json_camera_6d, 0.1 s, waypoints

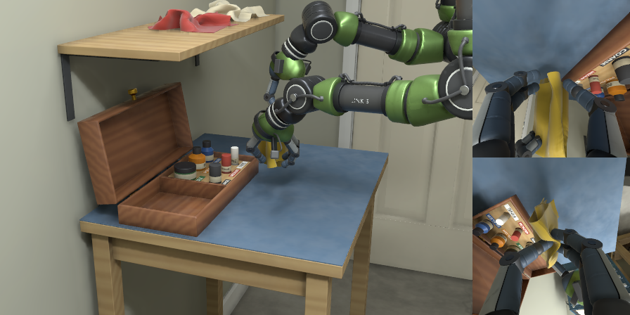R 109 -100 1423, -10 98 20, 79 20 -58, 0, tips 0 -5 142, 12 8 145, -12 7 145. L 88 2 1386, 7 58 81, -99 -3 10, 36, tips 0 27 145, 12 -25 146, -12 -26 147. Base. Camera 559, 0 -94 -33
{"right": {"position": [0.109, -0.100, 1.423], "rotation": [0.604, -0.101, 0.790, 0.791, 0.196, -0.580], "gripper": 0.000, "thumb": [0.000, -0.005, 0.142], "index": [0.012, 0.008, 0.145], "middle": [-0.012, 0.007, 0.145]}, "left": {"position": [0.088, 0.002, 1.386], "rotation": [-0.084, 0.811, -0.579, -0.994, -0.030, 0.102], "gripper": 0.036, "thumb": [0.000, 0.027, 0.145], "index": [0.012, -0.025, 0.146], "middle": [-0.012, -0.026, 0.147]}, "base": [0.000, 0.000, 0.000]}

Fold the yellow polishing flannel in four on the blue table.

{"right": {"position": [0.110, -0.100, 1.423], "rotation": [0.598, -0.102, 0.795, 0.795, 0.194, -0.574], "gripper": 0.000, "thumb": [0.000, 0.013, 0.130], "index": [0.012, -0.010, 0.137], "middle": [-0.012, -0.010, 0.136]}, "left": {"position": [0.090, 0.001, 1.401], "rotation": [-0.085, 0.810, -0.580, -0.994, -0.031, 0.103], "gripper": 0.036, "thumb": [0.000, 0.027, 0.145], "index": [0.012, -0.026, 0.146], "middle": [-0.012, -0.026, 0.147]}, "base": [0.000, 0.000, 0.000]}
